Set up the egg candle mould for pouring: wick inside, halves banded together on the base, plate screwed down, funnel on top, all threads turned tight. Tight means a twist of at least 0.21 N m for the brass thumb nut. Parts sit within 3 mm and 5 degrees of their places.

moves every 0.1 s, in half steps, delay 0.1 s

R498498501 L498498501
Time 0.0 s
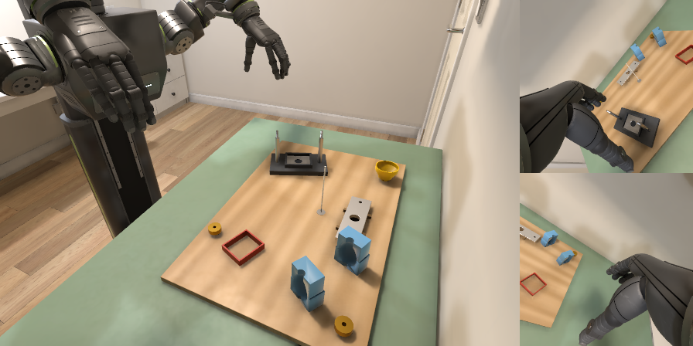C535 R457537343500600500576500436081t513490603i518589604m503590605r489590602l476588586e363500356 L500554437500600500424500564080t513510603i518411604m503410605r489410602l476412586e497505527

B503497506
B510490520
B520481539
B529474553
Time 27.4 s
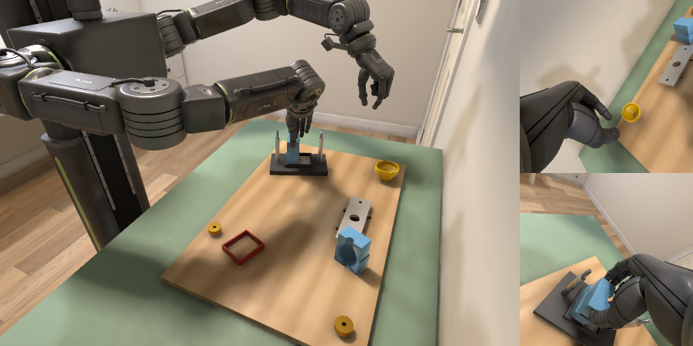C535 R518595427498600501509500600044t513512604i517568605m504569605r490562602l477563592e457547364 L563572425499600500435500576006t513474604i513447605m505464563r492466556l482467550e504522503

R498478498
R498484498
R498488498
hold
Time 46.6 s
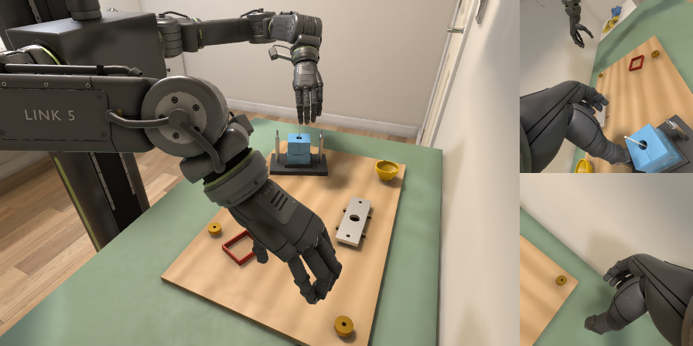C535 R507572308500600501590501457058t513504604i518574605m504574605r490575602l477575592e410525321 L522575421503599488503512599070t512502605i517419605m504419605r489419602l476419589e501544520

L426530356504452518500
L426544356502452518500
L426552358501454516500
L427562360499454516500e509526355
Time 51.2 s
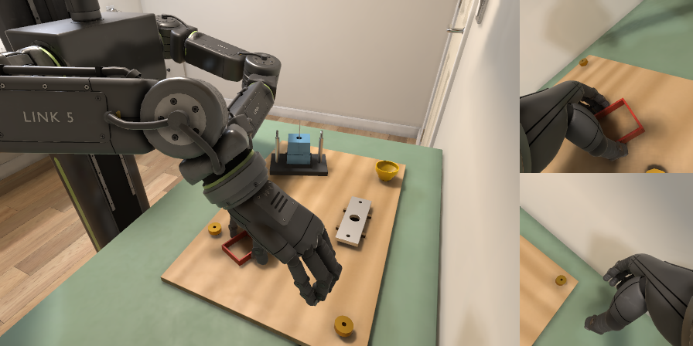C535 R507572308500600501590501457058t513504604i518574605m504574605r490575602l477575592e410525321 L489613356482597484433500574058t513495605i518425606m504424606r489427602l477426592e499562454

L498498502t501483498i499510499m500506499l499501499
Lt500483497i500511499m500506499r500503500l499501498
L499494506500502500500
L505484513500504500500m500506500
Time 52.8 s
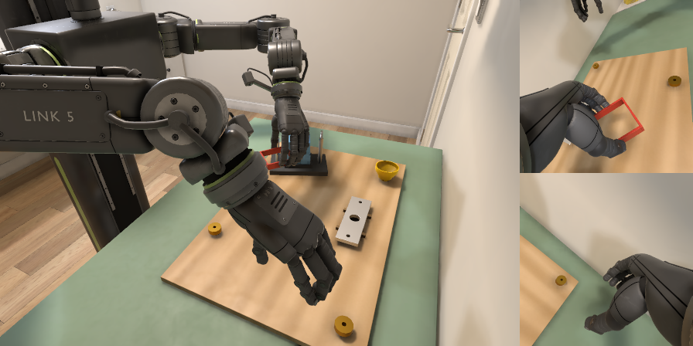C535 R507572308500600501590501457058t513504604i518574605m504574605r490575602l477575592e410524321 L509584397480598499473495596050t513491604i518428605m504428605r490428602l477432591e508544494

L555422623506542499500t500490499i500507500m500503500e486476567
L554434619506542499500i500506500e484470559
L547468602506536501500t500488499i500507500e485470546
L535516576504526501500t501485499i500508500m500504500e489478533
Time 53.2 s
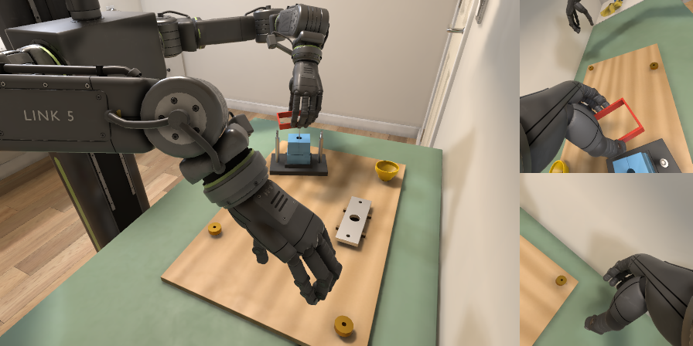C535 R507572308500600501590501457058t513504604i518574605m504574605r490575602l477575592e410524321 L518572416482598506496493600051t513492604i518428605m503428605r489428602l477432591e505540507

L521560549502516500500e494502520
L509588525502508500500t501484498i500509499m500505499l500501500e497526513
L502586510t500484498e499530504
L499568504t500483498i499510499
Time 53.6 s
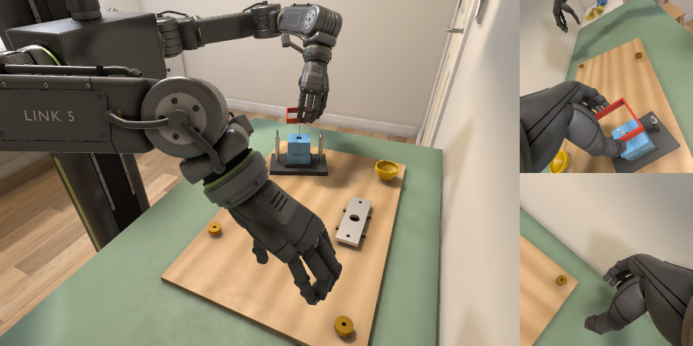C535 R507572308500600501590501457058t513504604i518574605m504574605r490575602l477575592e410524321 L523578426483598510508491599051t513491605i518428606m503428605r489428602l477432591e504539512

L498544502t500484498
L498524502t500485499i500508500m500504500
L498512500t500487499
Lt500488499i500507500
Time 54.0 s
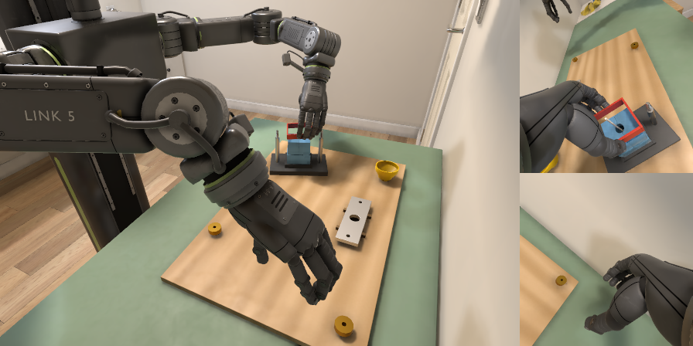C535 R507572308500600501590501457058t513504604i518574605m504574605r490575602l477575592e410524321 L523588427483598511508491599050t513492605i517429605m503428605r489428602l477433591e504543512

Lt500486499i500508500
Lt500485498i500509499
Lt500484498m500505499
hold
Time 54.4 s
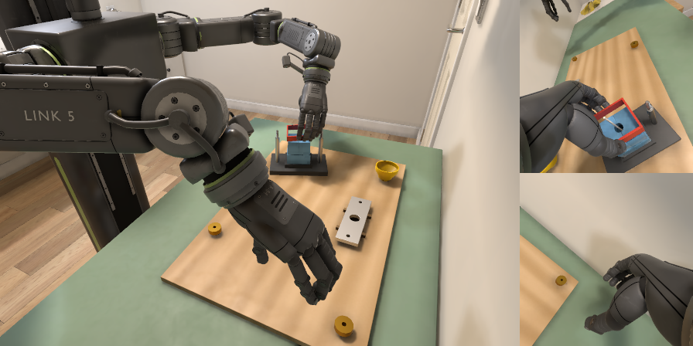C535 R507572308500600501590501457058t513504604i518574605m504574605r490575602l477575592e410524321 L523588427483598511508491599051t513492605i518429605m503428605r489428602l477433591e504543512

hold
Lt500486499m500504500
Lt500487499i500508500
L496498501i500507500
Lt500487499
hold
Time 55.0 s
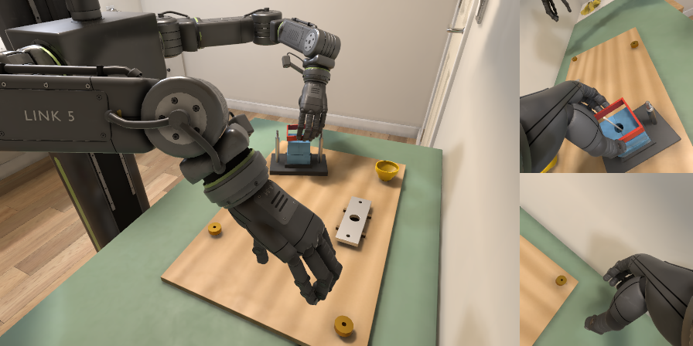C535 R507572308500600501590501457058t513504604i518574605m504574605r490575602l477575592e410524321 L523588427483598511508491599051t513492605i518429605m503428606r489428602l477433591e504543512

hold
L498504500500502498500t501486499i499508500
L496508501
L496510501498502498500
L497510503t500485498
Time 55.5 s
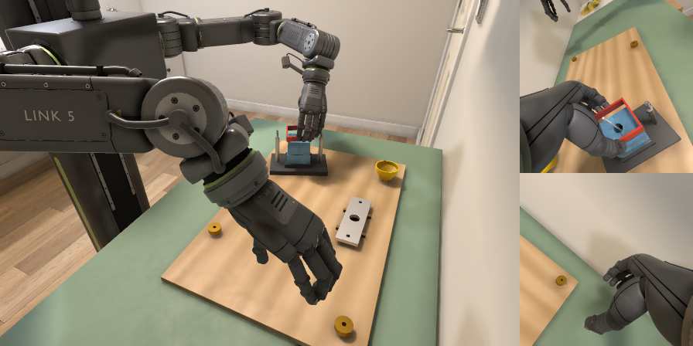C535 R507572308500600501590501457058t513504604i518574605m504574605r490575602l477575592e410524321 L523589427484598511509491599051t513492605i517428605m503428606r489428602l477433591e504543512

L501506504t500484498i500509499
L503504505
L503500505498500500500t500485498
L503500503497500503500t500486499
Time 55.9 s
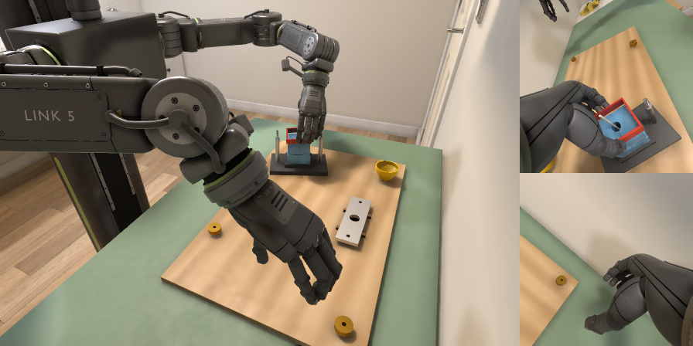C535 R507572308500600501590501457058t513504604i518574605m504574605r490575602l477575592e410524321 L523590427484598510509492599050t513491605i517428605m503428606r489428602l477433591e503544513

L501502504491500508500t499488499i500508500
L501506504488500511500t499489499i500507500
L501510504488500511500
L500510502491500508500t500487499
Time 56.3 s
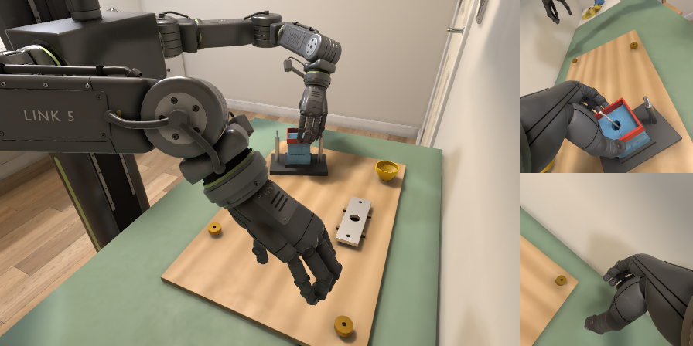C535 R507572308500600501590501457058t513504604i518574605m504574605r490575602l477575592e410524321 L524591427481598506510496599051t513492605i518429605m503428606r489428602l477433591e503545514

L498514500495500505500i500508500
L496518501t500486499
L496524501
L496528501
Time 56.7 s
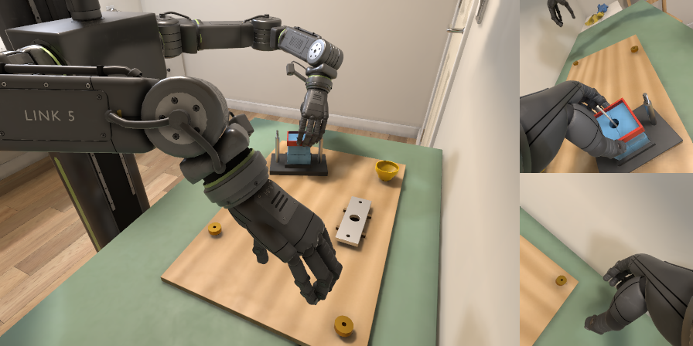C535 R507572308500600501590501457058t513504604i518574605m504574605r490575602l477575592e410524321 L524593427477597502510500600051t513492605i518429605m503428606r489428602l477433591e503548514

L498528500t500485498
L498524500
L498520500
L498514500
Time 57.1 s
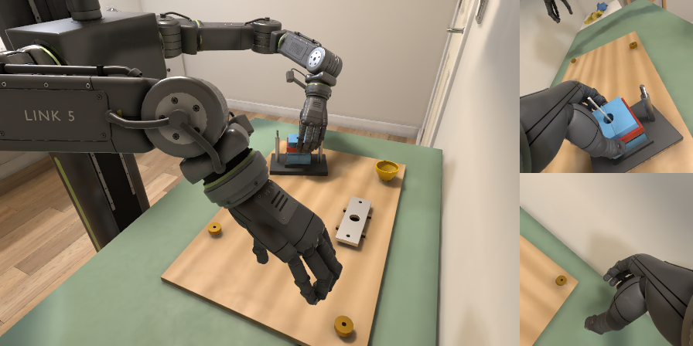C535 R507572308500600501590501457058t513504604i518574605m504574605r490575602l477575592e410524321 L523598427477597502510500600051t512492604i518429605m503428606r489428602l477433591e503550514

Lt500487499
Lt500488499
Li500507500
Lt500489499
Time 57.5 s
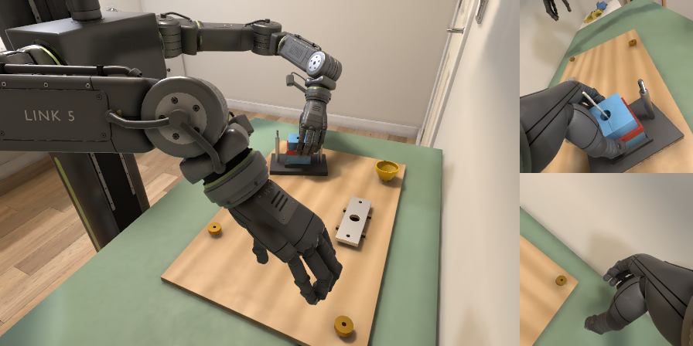C535 R507572308500600501590501457058t513504604i518574605m504574605r490575602l477575592e410524321 L523600427477597502510500600051t512492604i518429606m503428606r489428602l477433591e503551514

hold
Lt501488499
Lt500494500i500503500m500502500r500501500
Lt500499500i500499500m500499500r500499500
Lt500501500l500499500
Lt500501500i500498500m500498500r500498500l500498500
L498494500t500502500i500498500m500498500r500497500l500497500
L498484500t500503500i500497500m500497500r500497500l500496500
L498468500t500506500i500496500m500496500r500496500l500491500
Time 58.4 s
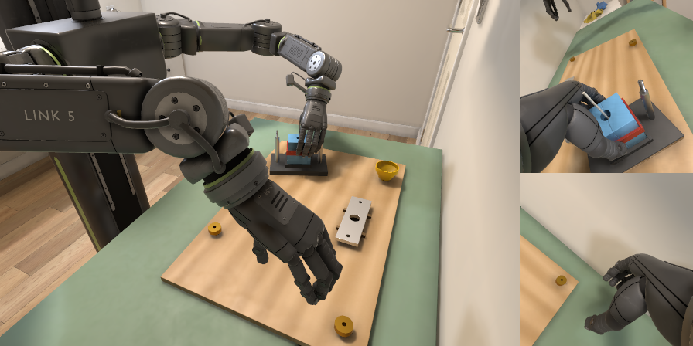C535 R507572308500600501590501457058t513504604i518574605m504574605r490575602l477575592e410524321 L523600427477597502510500600056t513495604i518426606m503426606r489425602l476430591e503551514

L498450500t500504500l500491499e503476497
L498444500
L498448500
L498464502
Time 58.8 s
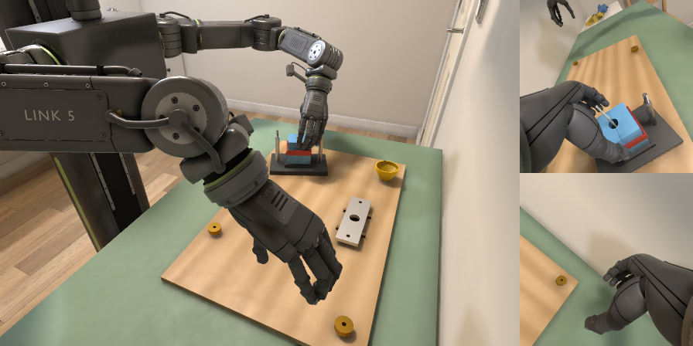C535 R507572308500600501590501457058t513504604i518574605m504574605r490575602l477575592e410524321 L523592427477597502510500600063t513499604i518423606m503423606r489422602l476421590e503548514

hold
hold
L498496500
hold
hold
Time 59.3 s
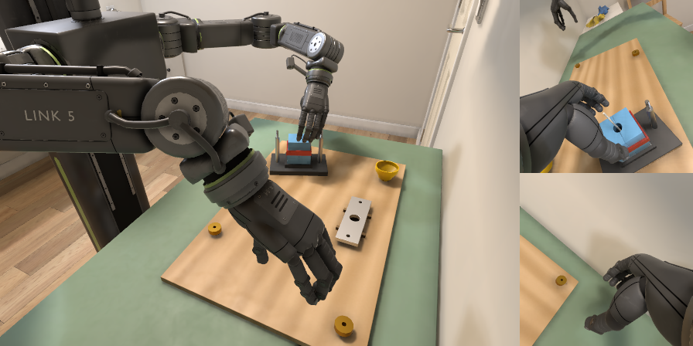C535 R507572308500600501590501457058t513504604i518574605m504574605r490575602l477575592e410524321 L524589427477597502510500600064t512499604i518423606m503422606r489422602l476421590e503546514

hold
Lt500501500i500498500m500499500r500501500
Lt500505500i501494500m501496500r500515497l501507502
Lt500509500i501492500m501492500r501536484l504528500
Lt500510499i502493499m502490500r502541464l506545483
Li501494499m501492500r502527460l504538463
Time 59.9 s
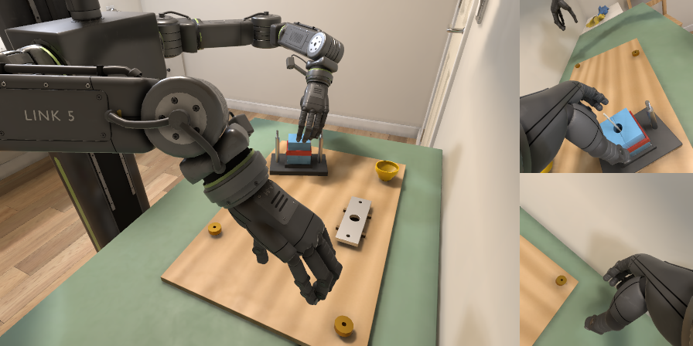C535 R507572308500600501590501457058t513504604i518574605m504574605r490575602l477575592e410524321 L523589427477597502510500600074t512504605i519416606m504419606r489439599l478431593e503546514

Lr501510473l502518462
hold
Ll500499494
Lt500498501i500503501m500502500r500499496l500499497
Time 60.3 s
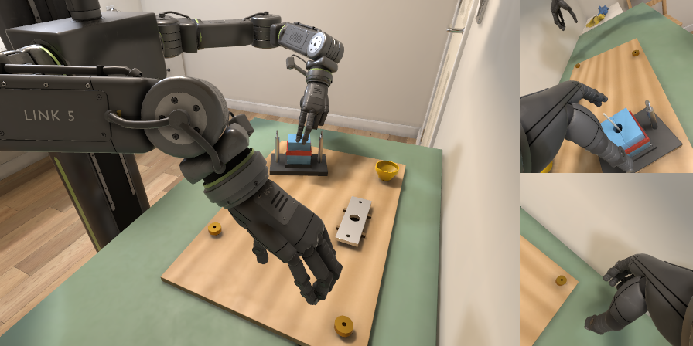C535 R507572308500600501590501457058t513504604i518574605m504574605r490575602l477575592e410524321 L523589427477597502510500600080t512510603i520413605m505411606r491467560l482468553e503546514

L498486500t500492501i500508500m500508499
L498470500t500489501i500511500m500511499
L498440500t500489501i500509500m500511500
L499418496500496500500i500503499m500505500
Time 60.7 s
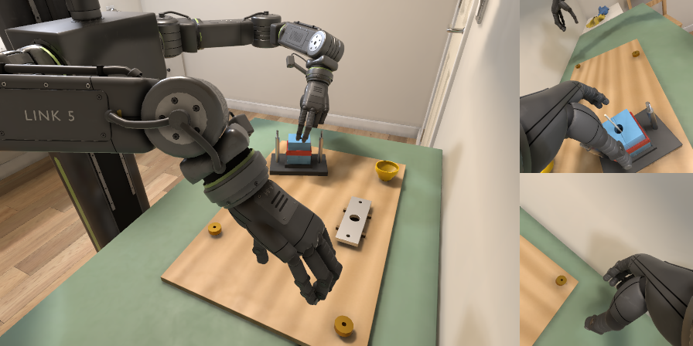C535 R507572308500600501590501457058t513504604i518574605m504574605r490575602l477575592e410524321 L523587427477597502510500600072t512505604i519421606m505418605r491466556l482467550e503545514

L507416476502484498500t500496499i500504500m500505500
L518434451503468493500t500496498m500505500e510460469
L530480420504450489500t500501500i500504500r500500499e516468450
L538526400505436487500t500501500i500501500m500502500e520478430
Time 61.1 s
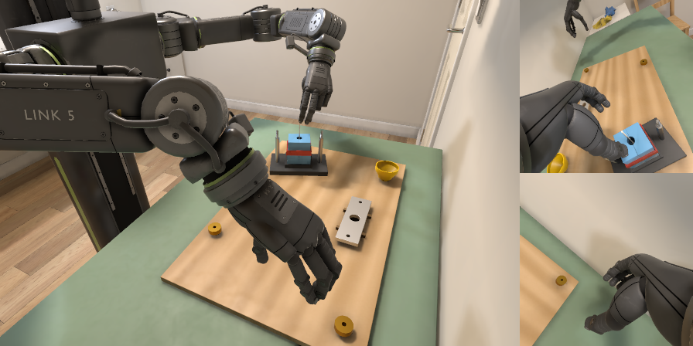C535 R507572308500600501590501457058t513504604i518574605m504574605r490575602l477575592e410524321 L525575424478598502503499600057t513496605i519427605m505426605r491466556l482467550e504540512

L543560386507430484500t500498500i500501500e520486414
L544578380507426484500t501489499i500504500m500504499r500500499l501500499
L543582378506426482500t500498500i501500500m501500500r500500501l501500500
L543582378504424481500t500501500
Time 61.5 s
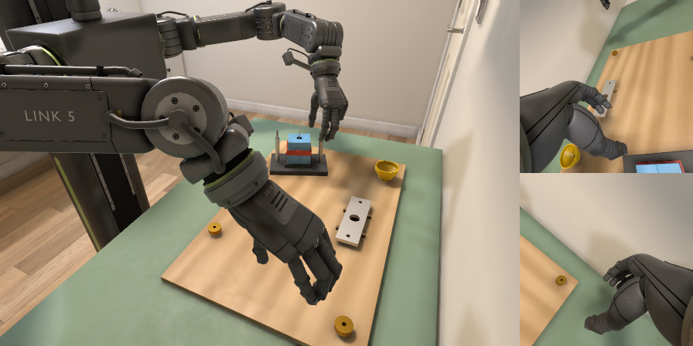C535 R507572308500600501590501457058t513504604i518574605m504574605r490575602l477575592e410525321 L532582407485599499466495594051t513493605i519429605m505428605r491466555l482467550e507537500

L543582378504424481500i500498500r500500501
L543582378504426481500m500499500
L541578385504430483500
L535568398504438483500
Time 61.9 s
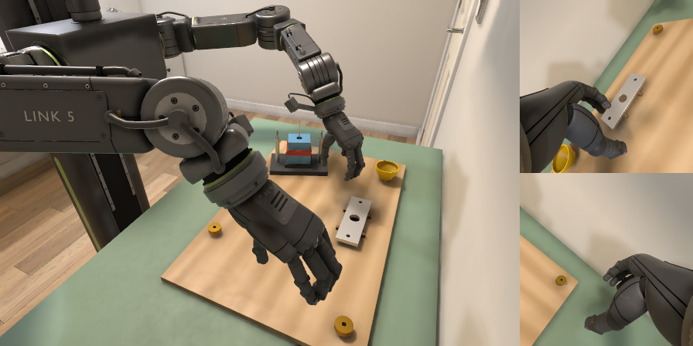C535 R507572308500600501590500457058t513504604i518574605m504574605r490575602l477575592e410525321 L540595387493600499431496572052t513493605i520428605m506428605r491466556l482467550e507538477

L527552425503452487500
L516534451502468489500
L509518474500480492500
L503512487
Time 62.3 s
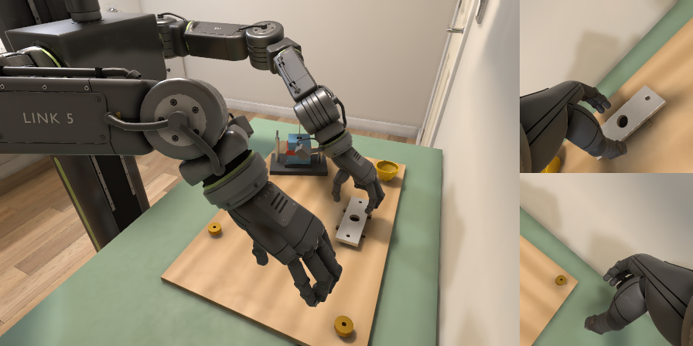C535 R507572308500600501590501457058t513504604i518574605m504574605r490575602l477575592e410525321 L545604372500600501413500549053t513493605i520428605m506428605r491466556l482467550e502544455

hold
hold
hold
hold
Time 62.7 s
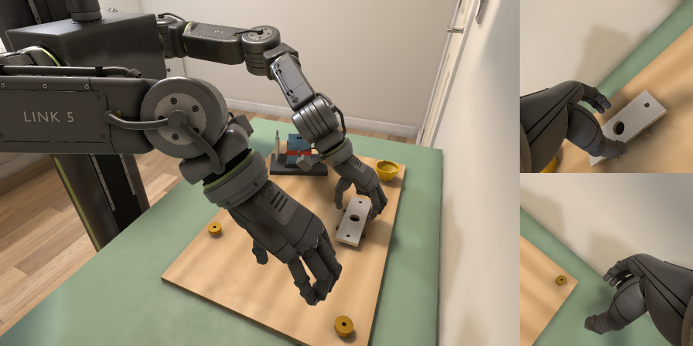C535 R507572308500600501590501457058t513504604i518574605m504574605r490575602l477575592e410525321 L546606370502600501411502545053t513493605i520428605m506428605r491466556l482467550e500546452

hold
hold
L499498504
L499498506
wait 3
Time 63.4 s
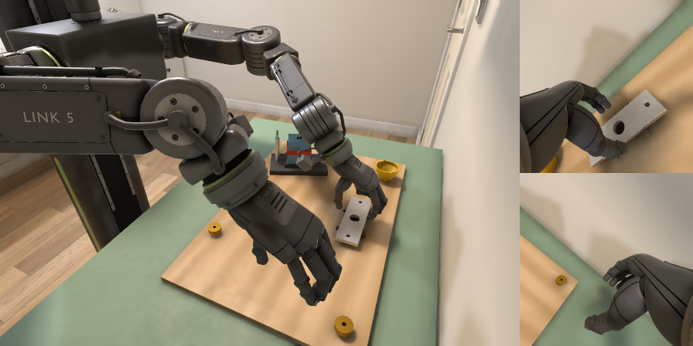C535 R507572308500600501590501457058t513504604i518574605m504574605r490575602l477575592e410525321 L546606371503600501411502545053t513493605i520428605m506428605r491466556l482467550e500546452

hold
L498504502
L498510502
L498520502500498500500
L498526502
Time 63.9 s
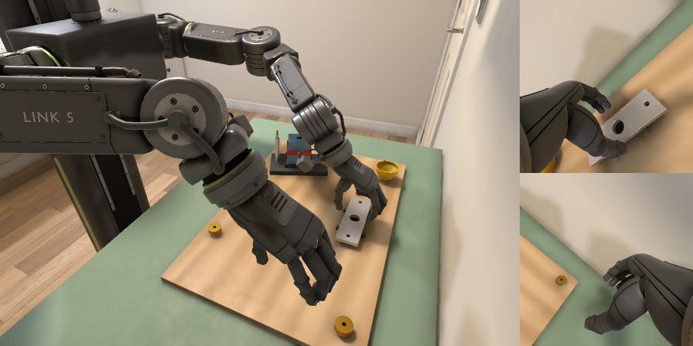C535 R507572308500600501590501457058t513504604i518574605m504574605r490575602l477575592e410525321 L546607371503600501411502545053t513493605i520428605m506428605r491466556l482467550e500546452

L498524502
L498518502
L498510502
L498506502
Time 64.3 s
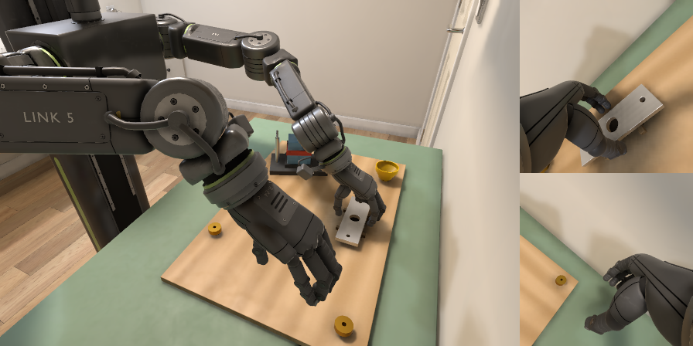C535 R507572308500600501590501457058t513504604i518574605m504574605r490575602l477575592e410525321 L546611371503600501410502544053t513493605i520428605m506428605r491466556l482467550e499549451

hold
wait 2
Lt500498500i500503500m500503500
Lt500492500i500505500m500505500
Lt500491500
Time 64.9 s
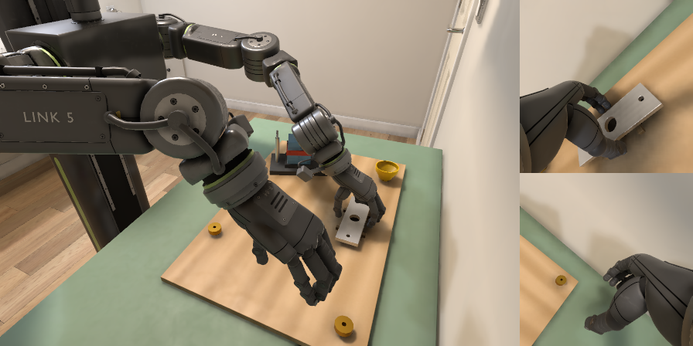C535 R507572308500600501590501457058t513504604i518574605m504574605r490575602l477575592e410525321 L546612371503600501410502544052t513493605i520429605m506428605r491466556l482467550e499549451

Lt500496500i500505500m500505500
Lt500502500i500505500m500505500
Lt500500499i501500500m499500500
Lt500493499i500501500m500501500r500500499l500500499
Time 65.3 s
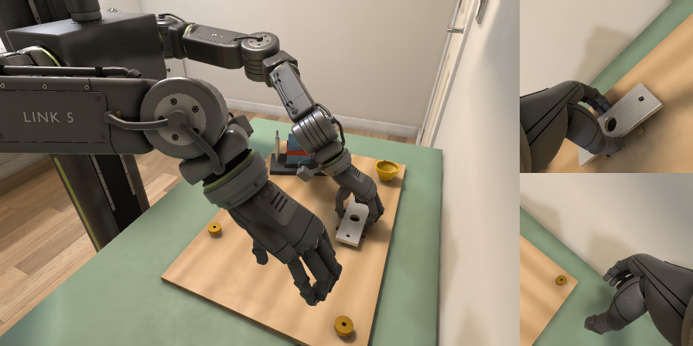C535 R507572308500600501590501457058t513504604i518574605m504574605r490575602l477575592e410525321 L546612371503600501410502544042t512489605i520434605m506434605r491466556l482467550e499549451

Lt501487498i500501499m500503499r500500497l500500498
L497498505t501487499i499506500m500505499
L496488511500504500500t501489499m500506499l501500498
L492474520500510500500i499508499m500507498r500500498l501500498e514478528
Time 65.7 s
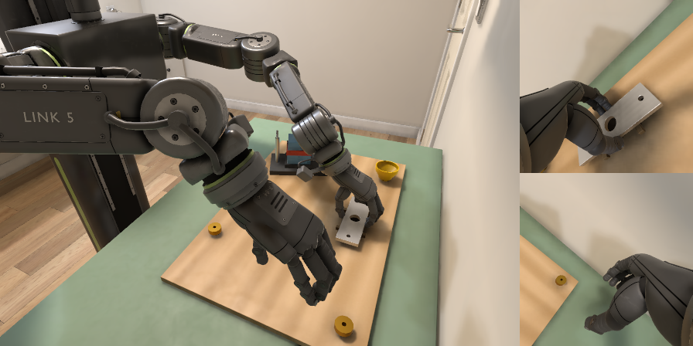C535 R507572308500600501590501457058t513504604i518574605m504574605r490575602l477575592e410525321 L546612371503600501410502544040t513486604i520433605m505433605r491466554l482467549e499549451

L483450543500524500500t501489498r500500498e532456561
L473428565500538500500r500500498l500500498
L462408590500552502500t501488498i500506499r500500498l500500498
L455398606500560502500
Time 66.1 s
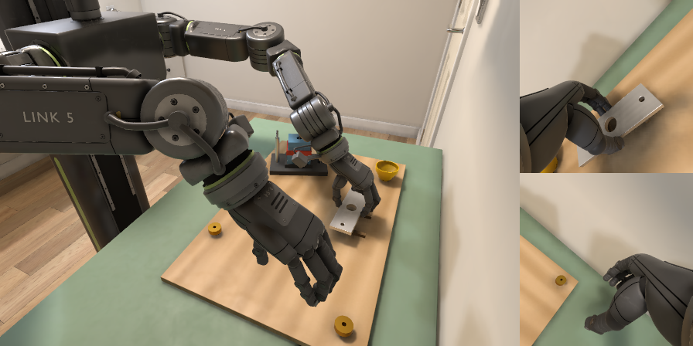C535 R507572308500600501590501457058t513504604i518574605m504574605r490575602l477575592e410524321 L544606375503600501415502553039t513487604i520435605m506435605r492466552l483467547e503543459

L451394615500568502500m499505499r500500498l500500498
L449398622500572502500
L445402626500576502500
L444410631500578502500r500499498l500499499
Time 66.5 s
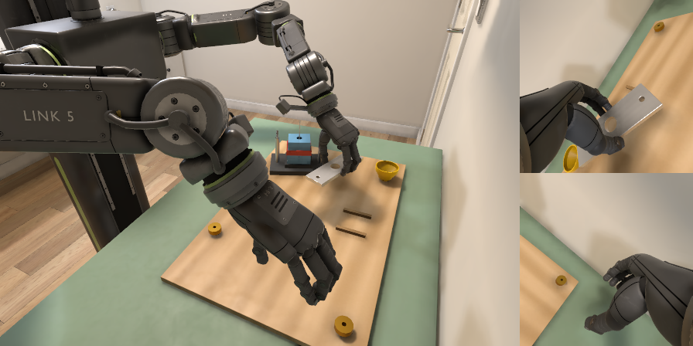C535 R507572308500600501590501457058t513504604i518574605m504574605r490575602l477575592e410524321 L537590393503600500439502579040t513487604i520435605m505435605r492466549l482467544e508534485

L442420631498580502500
L444432631498580502500e467502624
L449456622498574502500e466510606
L455480606500564502500
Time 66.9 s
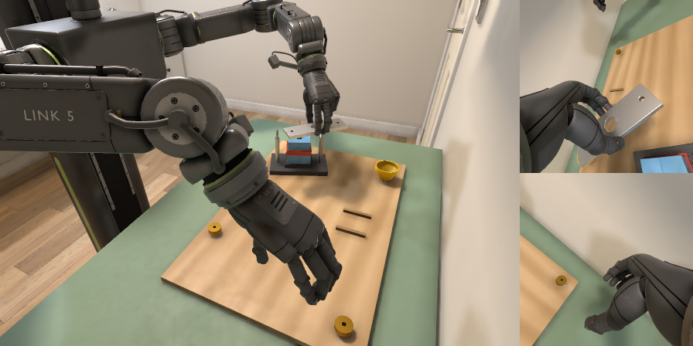C535 R507572308500600501590501457058t513504604i518574605m504574605r490575602l477575592e410524321 L528577413503600499478502597040t513487604i520435605m505435605r492466548l482466543e504532509

L467506573500544502500
L480518539500526502500
L491522516
L497516505
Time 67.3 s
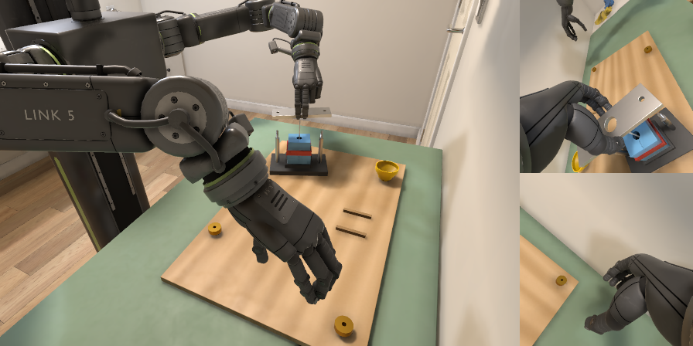C535 R507572308500600501590501457058t513504604i518574605m504574605r490575602l477575592e410524321 L522576427502600498506502600040t513487604i520435605m505435605r492466548l482466543e500535521

hold
L498502500
hold
hold
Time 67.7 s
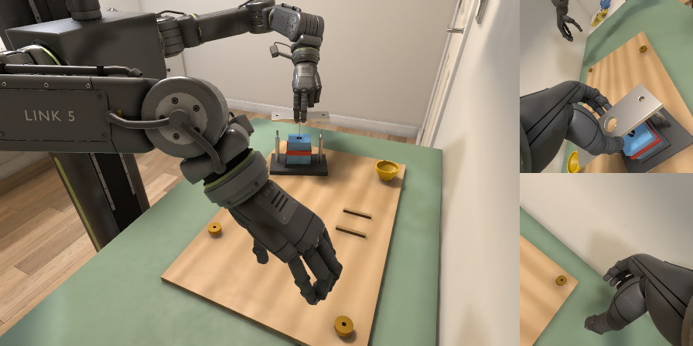C535 R507572308500600501590501457058t513504604i518574605m504574605r490575602l477575592e410524321 L522578427501600498508502600040t513487604i520435605m505435605r492466548l482466543e500536521

hold
hold
L498498498t500487498m500505499r500499499l500499499
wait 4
L496506501
L496514501502498500500
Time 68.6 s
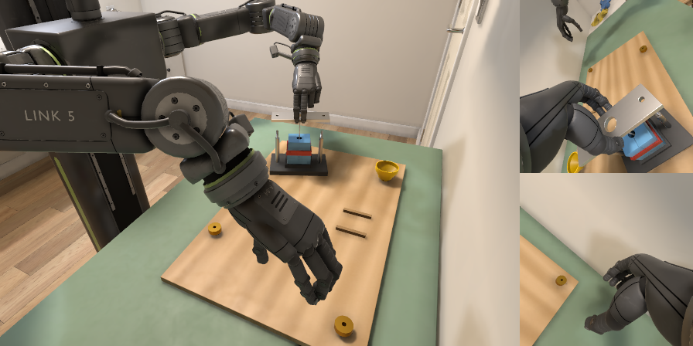C535 R507572308500600501590501457058t513504604i518574605m504574605r490575602l477575592e410524321 L522578427501600498508502600039t512487604i520435605m505434605r492465547l482465542e500536521

L496526501
L498532500
L498534502
L498530502
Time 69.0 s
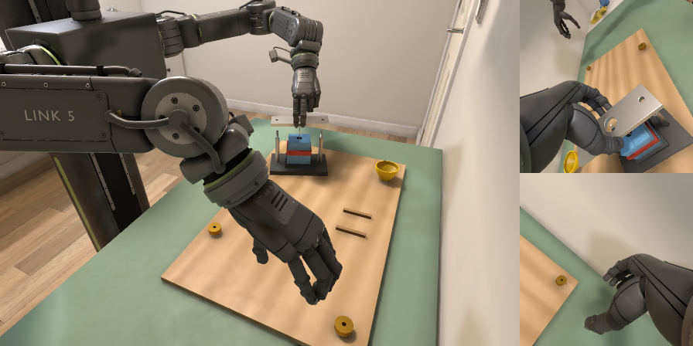C535 R507572308500600501590501457058t513504604i518574605m504574605r490575602l477575592e410524321 L522582427501600499507501600039t512487604i520435605m505434605r492465547l482465542e500537520

L498524502
L498520500
L498518500
L498518500
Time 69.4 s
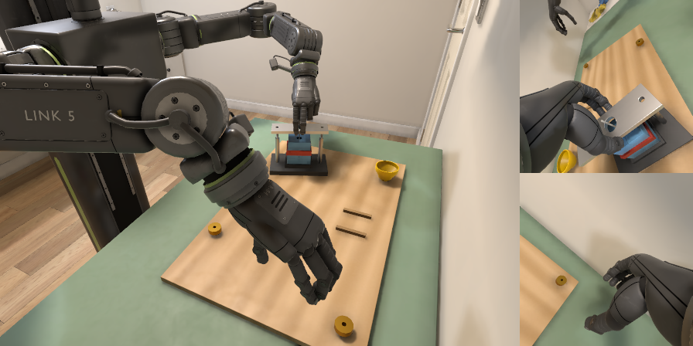C535 R507572308500600501590501457058t513504604i518574605m504574605r490575602l477575592e410524321 L522587427501600499507501600039t512487604i520435605m505434605r492465547l482465542e500539520

L498518500
L498518500
L498518500
L498516502
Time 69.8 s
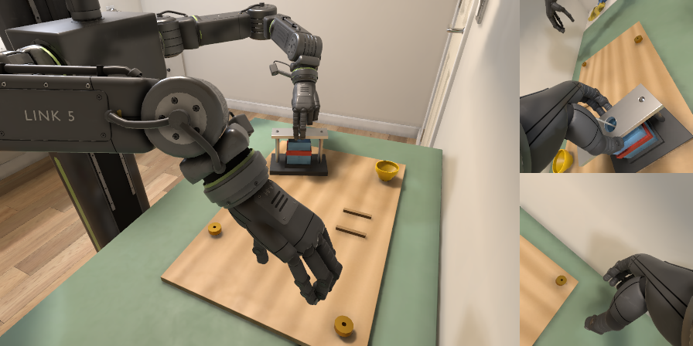C535 R507572308500600501590501457058t513504604i518574605m504574605r490575602l477575592e410524321 L522590427501600499507501600039t512487604i520435605m505434605r492465547l482465542e500540520

hold
hold
L496500501
hold
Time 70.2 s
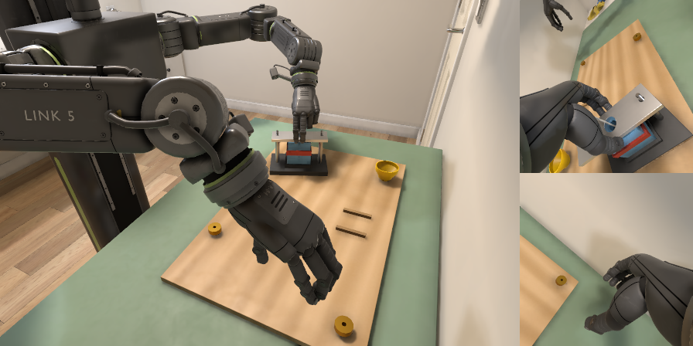C535 R507572308500600501590501457058t513504604i518574605m504574605r490575602l477575592e410524321 L522592427501600499507501600039t512487604i520435605m505434605r492465547l482465542e500541520

hold
L498500500
Lt501494500i500503500m500503500
Lt499500500i500501500m500501500
Lt500501500i500499500m500499500
Lt500501500i500498500m500498500
L498492500t500502500i500497500m500497500
L498478500t500502500i500497500m500497500
L498452500t500505500i500496500m500496500r500500501l500501503e500474498
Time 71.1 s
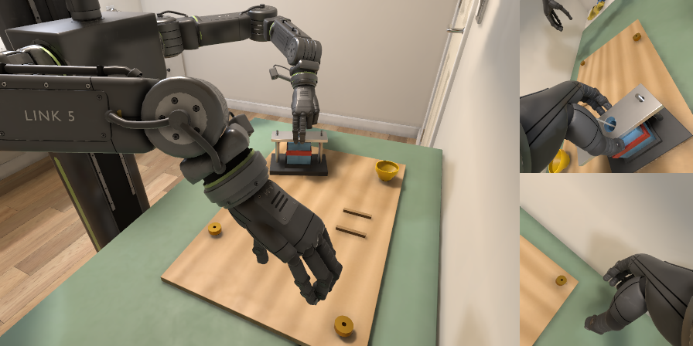C535 R507572308500600501590501457058t513504604i518574605m504574605r490575602l477575592e410524321 L522592427501600499507501600045t512490605i520432605m505432605r492465547l482465542e500541520

L498422500t501504500i500496500r500501505e500466498
L490404492r500501504l501502505
L476400474m500499500l500501502
L454430449500502500500r500501504l500500501
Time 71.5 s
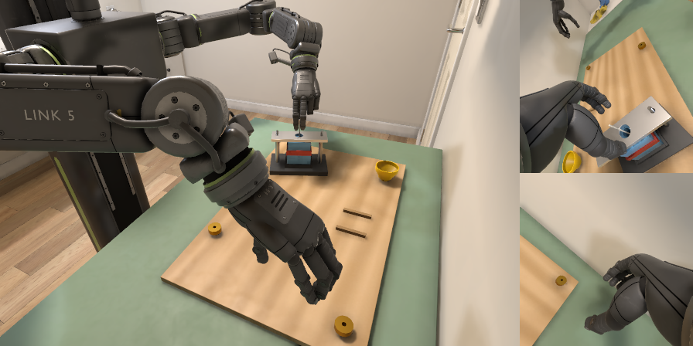C535 R507572308500600501590501457058t513504604i518574605m504574605r490575602l477575592e410524321 L521580426502600499507501600052t512494605i520428605m505429605r492466551l482467546e500537520

L434480422500504500500l500500501
L417526401500506502500r500500504e529490418
L409556391500506502500r500500502
L406566389500506502500l500500501
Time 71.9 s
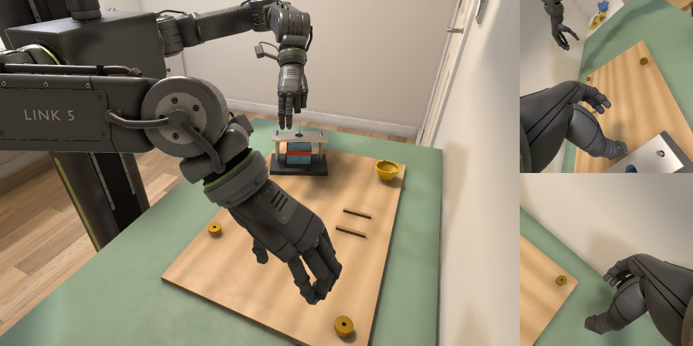C535 R507572308500600501590501457058t513504604i518574605m504574605r490575602l477575592e410524321 L511577414501600499509501600053t513494605i520428605m505428605r492466555l482467548e503533513

L405570390500506500500l500500501
L405570390500506500500l501500502e518514375
L405570390e511520369
L404570388498506500500e502524367
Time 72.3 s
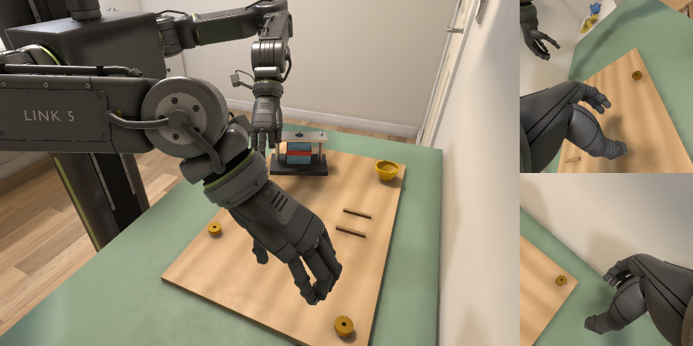C535 R507572308500600501590501457058t513504604i518574605m504574605r490575602l477575592e410524321 L497588396501600501512499599053t513494605i520428605m505428605r492467555l482467549e507534495

L404572388498506500500e494536366
L409570393498506500500e484540370
L415564400e478542378
L429554419498504500500e474534399
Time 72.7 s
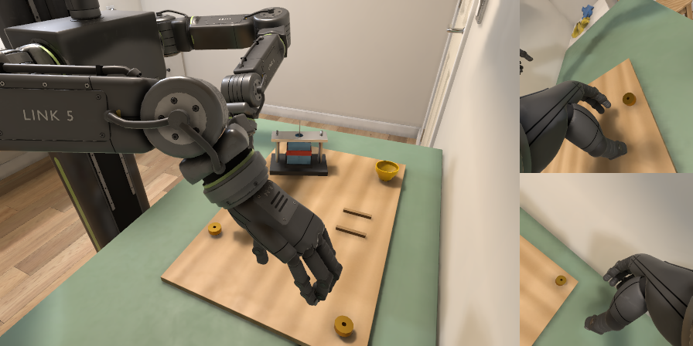C535 R507572308500600501590501457058t513504604i518574605m504574605r490575602l477575592e410524321 L482599378500600501516499599053t513494605i520428605m505428605r492467555l482467550e507538473

Re502504502 L448536442e478528429
L468522466
L482512483
L490506492
